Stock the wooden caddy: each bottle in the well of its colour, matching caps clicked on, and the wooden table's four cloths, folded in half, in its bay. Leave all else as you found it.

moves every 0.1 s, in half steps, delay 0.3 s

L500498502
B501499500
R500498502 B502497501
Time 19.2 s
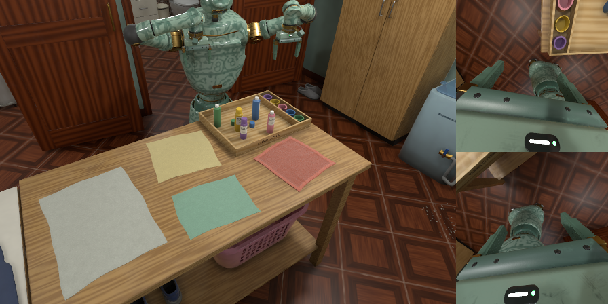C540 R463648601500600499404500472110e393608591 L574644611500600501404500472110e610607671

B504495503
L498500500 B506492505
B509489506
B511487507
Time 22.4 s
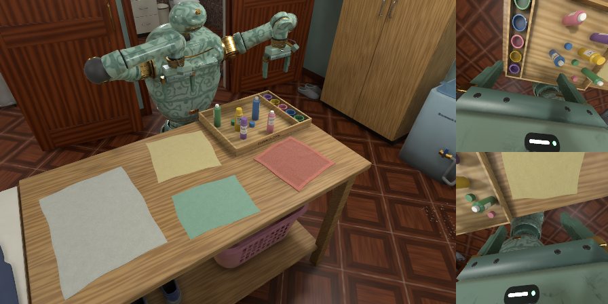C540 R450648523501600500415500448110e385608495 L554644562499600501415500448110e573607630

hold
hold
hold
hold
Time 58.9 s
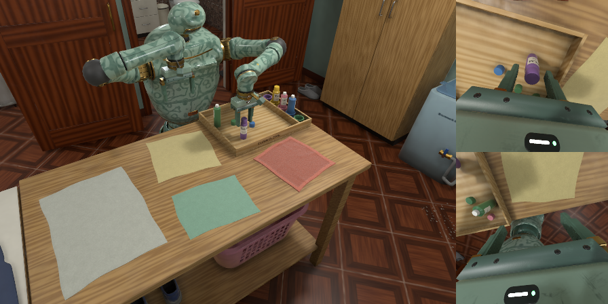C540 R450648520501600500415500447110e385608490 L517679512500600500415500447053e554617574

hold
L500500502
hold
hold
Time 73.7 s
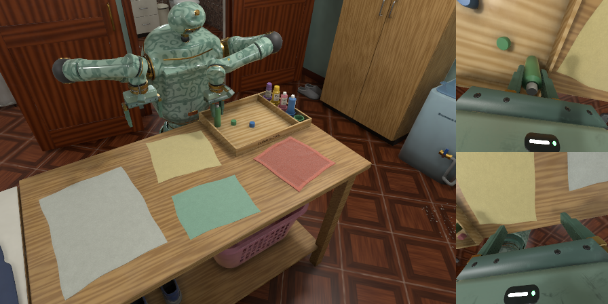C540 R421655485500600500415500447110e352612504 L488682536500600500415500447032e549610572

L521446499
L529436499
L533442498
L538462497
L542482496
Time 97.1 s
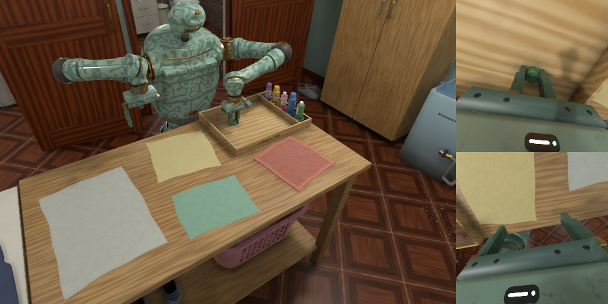C540 R421655485500600500415500447110e352612504 L507696539500600500415500447026e563625582

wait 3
L508480502
L518460502
L526444502
L531438501
L535438500
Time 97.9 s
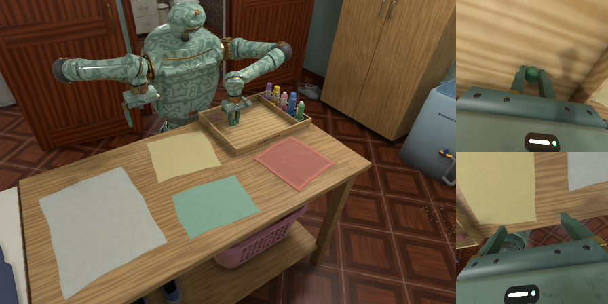C540 R421655485500600500415500447110e352612504 L508695539500600500415500447026e563624583

L537446500
L541456499
L546464498
L548468497
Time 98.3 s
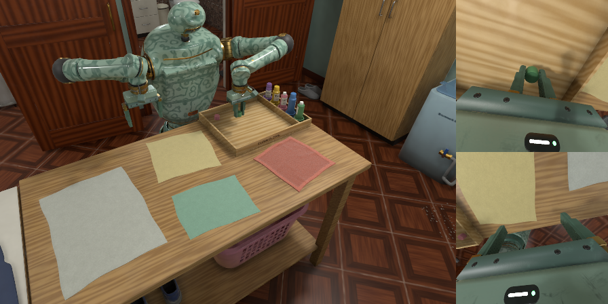C540 R421655485500600500415500447110e352612504 L514683539500600500415500447026e565617589

L552468496
L555470494
L559472493
L563474492
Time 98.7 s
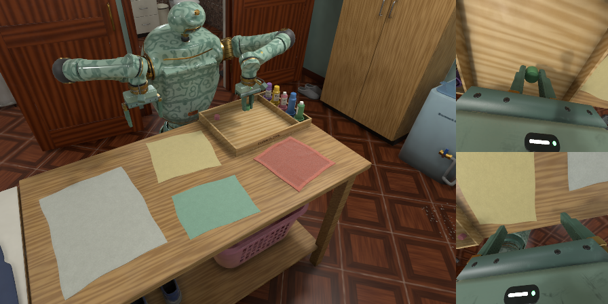C540 R421655485500600500415500447110e352612504 L524675539500600500415500447026e568614596

L566474491
L567476493
L567478495
L569480496
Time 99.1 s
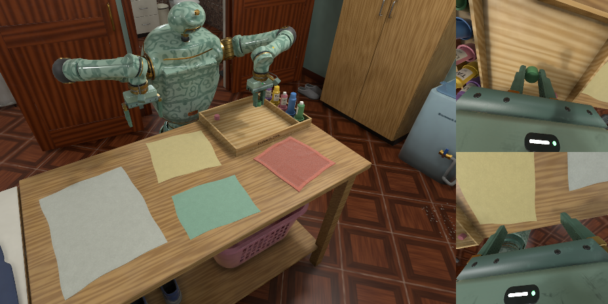C540 R421655485500600500415500447110e352612504 L536669537500600500415500447026e570613601

L568482498
L568486499
L567490503
L566492507
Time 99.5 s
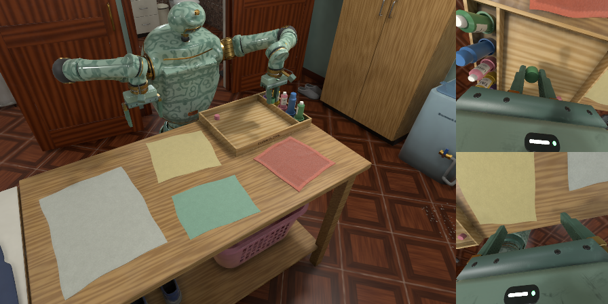C540 R421655485500600500415500447110e352612504 L551664535500600500415500447026e571613605

L565494511
L570502518
L574510526
L570516527500500500500
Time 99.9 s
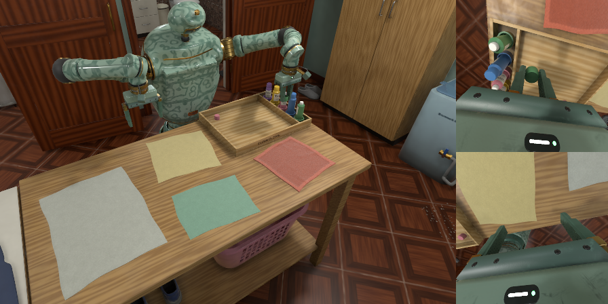C540 R421655485500600500415500447110e352612504 L565662536500600500415500447026e572615607

L555514521
L532508514
hold
hold
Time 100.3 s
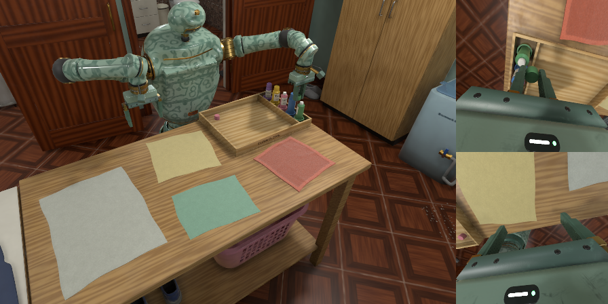C540 R421655485500600500415500447110e352612504 L581664540500600500415500447026e574618612

hold
L498500500
L500502500
L500506500
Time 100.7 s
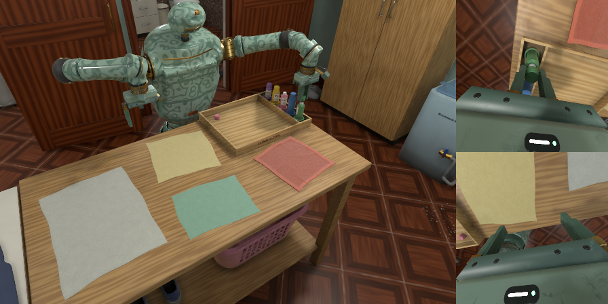C540 R421655485500600500415500447110e352612504 L585665542500600500415500447026e575620613

L500508500
L500508502
L500508502
L500508500
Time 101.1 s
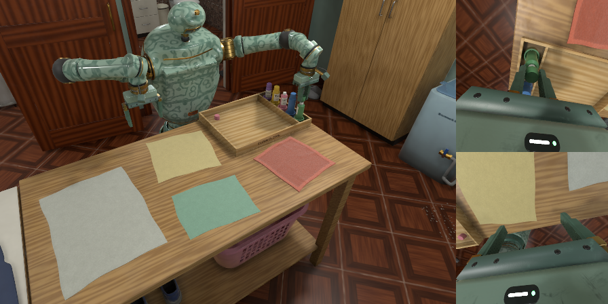C540 R421655485500600500415500447110e352612504 L585666542500600500415500447026e575620613

L500508500
L500508500
L500510502
L500510502
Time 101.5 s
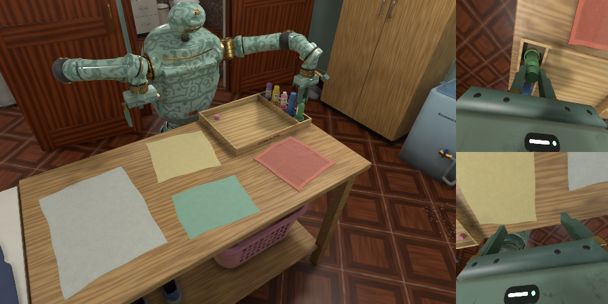C540 R421655485500600500415500447110e352612504 L585668542500600500415500447026e575621613

L500510502
L500510500
L500514500
L500516500
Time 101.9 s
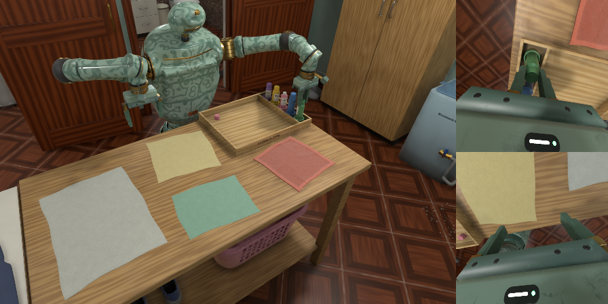C540 R421655485500600500415500447110e352612504 L585670542500600500415500447026e575622613

L500520502
L500522502
L500524502
hold
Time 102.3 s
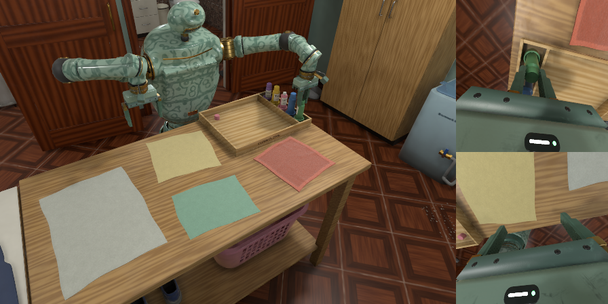C540 R421655485500600500415500447110e352612504 L585670542500600499415500447026e576623613

hold
L500516500
L500510500
L500502502
L500494502
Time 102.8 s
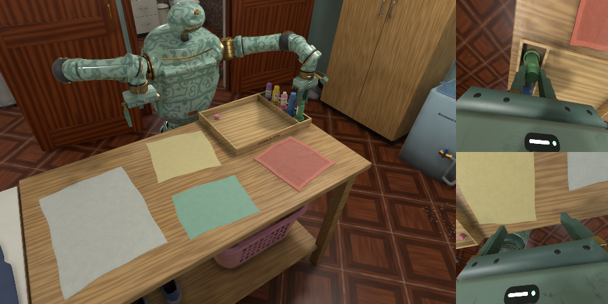C540 R421655485500600500415500447110e352612504 L585670542500600499415500447026e576623613

L500490502
L500486500
L500490500
hold
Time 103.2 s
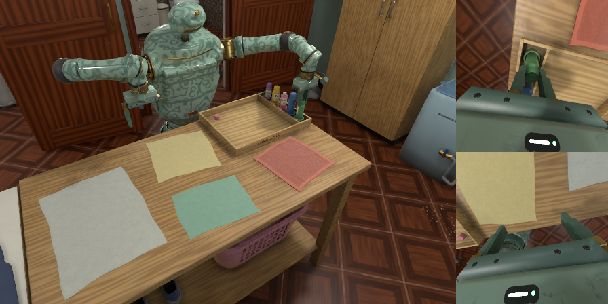C540 R421655485500600500415500447110e352612504 L585670542500600500415500447026e576623613

L500498502
hold
hold
L500502500
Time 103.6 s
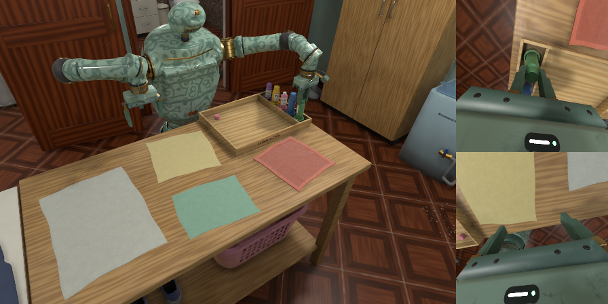C540 R421655485500600500415500447110e352612504 L585669542500600500415500447026e575622613

L500506500
L500508502
L498506501
hold
hold
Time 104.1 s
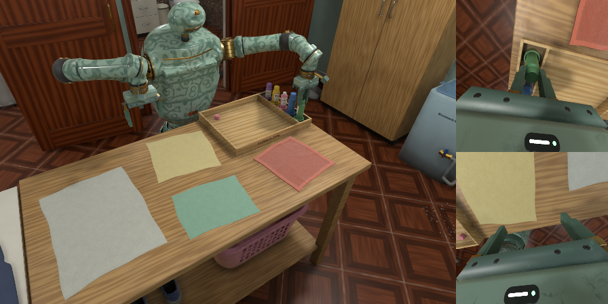C540 R421655485500600500415500447110e352612504 L585669542500600500415500447026e575622613

hold
L500500502500500500520
hold
hold
hold
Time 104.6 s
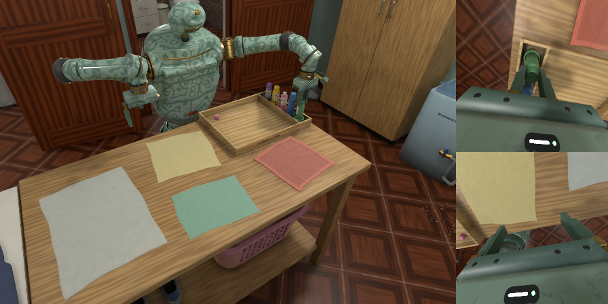C540 R421655485500600500415500447110e352612504 L585670542500600500415500447026e576622613

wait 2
L498472500
L492448498
L479458493
L463486491
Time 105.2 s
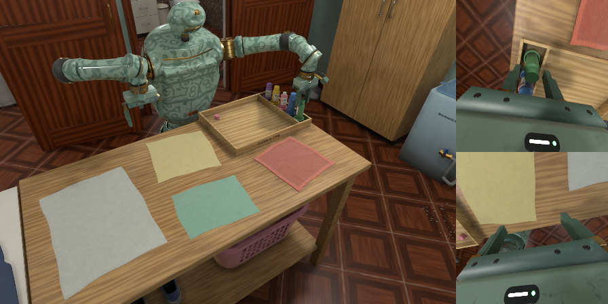C540 R421655485500600500415500447110e352612504 L585670542500600500415500447046e576623613

L442498486
L426498485
L419498485
L421500488
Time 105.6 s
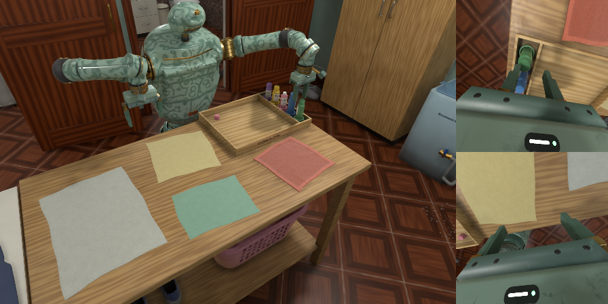C540 R421655485500600500415500447110e352612504 L579663540500600500415500447046e574619612

L426502493
L429504498
L430508502
L427512505
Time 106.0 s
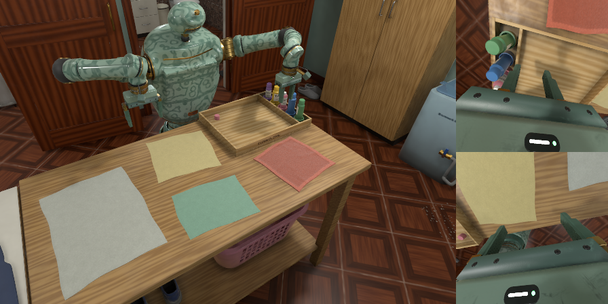C540 R421655485500600500415500447110e352612504 L563663537500600500415500447046e573616609

L424516509
L422518510
L421522512
L421524514
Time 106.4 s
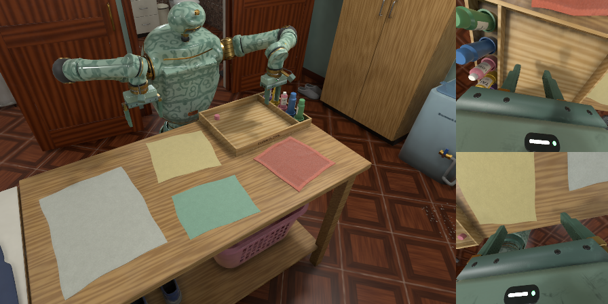C540 R421655485500600500415500447110e352612504 L547666537500600500415500447046e572614606

L420528516
L420528516
L422530517e488508464
L424530519
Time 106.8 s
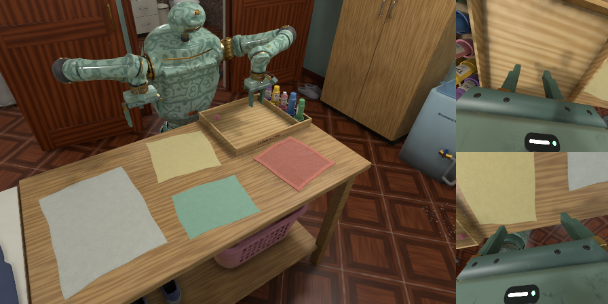C540 R421655485500600500415500447110e352612504 L530671540501600500415501447046e570613601

L428530518
L430530518
L432530519
L436528518
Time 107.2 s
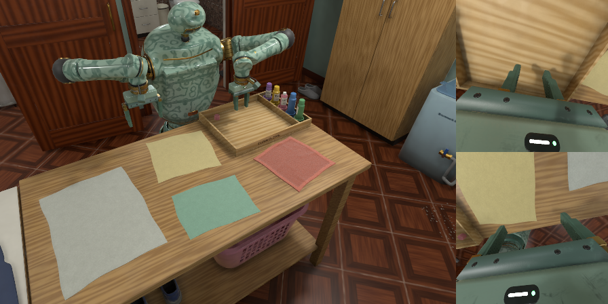C540 R421655485500600500415500447110e352612504 L514677544500600500415501447046e567613593

L441526517
L445524516
L454520514
L460518513
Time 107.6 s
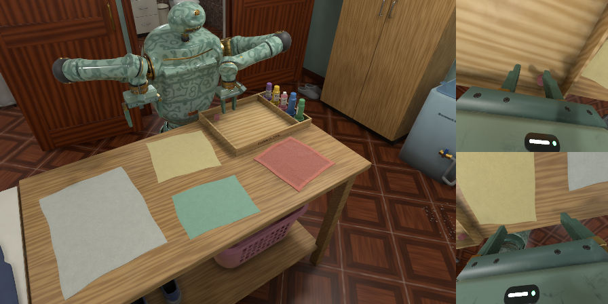C540 R421655485500600500415500447110e352612504 L499684547500600500415501447046e561613584

L467514511
L474510506
L485504503
hold
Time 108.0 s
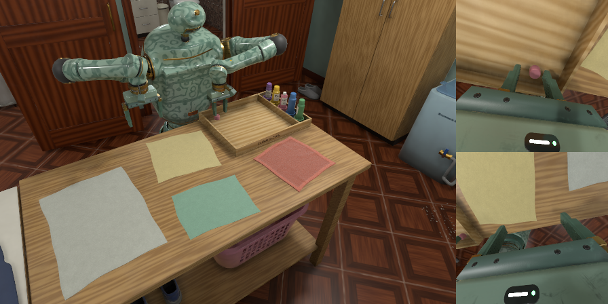C540 R421655485500600500415500447110e352612504 L490688550500600500415501447046e555614576

hold
hold
L500500502
hold
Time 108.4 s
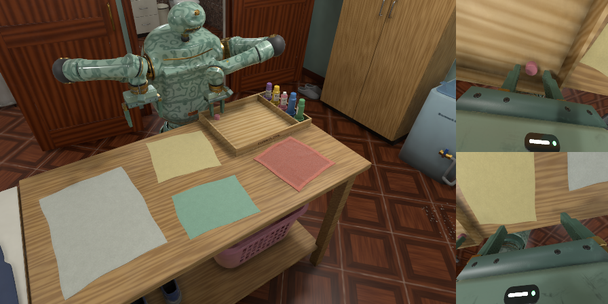C540 R421655485500600500415500447110e352612504 L487689551500600501415500447046e553614574

L500508502
L501516502
L501522502
L500524500
L500522502
